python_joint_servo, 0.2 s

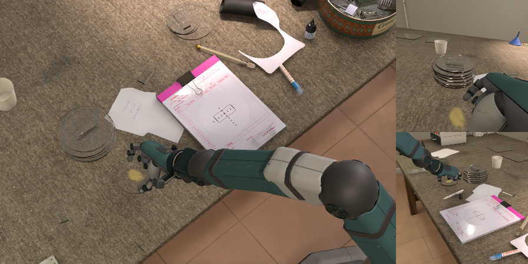R joints 70 33 103 -4 48, 314 -608 45, 53 -16 -83, -29 -96 0, 46, tips 16 6 123, 15 90 120, 6 45 63. Torso joints 472. Camera 593 -55 1477, -29 -34 -90, -77 64 0
arm.servo_j([1.228, 0.580, 1.793, -0.076, 0.841])
arm.gripper.move(0.046)
arm.move_thumb(0.016, 0.006, 0.123)
arm.move_index(0.015, 0.090, 0.120)
arm.move_middle(0.006, 0.045, 0.063)
torso.move(0.472)

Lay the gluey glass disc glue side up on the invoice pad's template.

arm.servo_j([1.299, 0.514, 1.852, -0.069, 0.841])
arm.gripper.move(0.031)
arm.move_thumb(0.016, 0.024, 0.120)
arm.move_index(0.017, 0.068, 0.117)
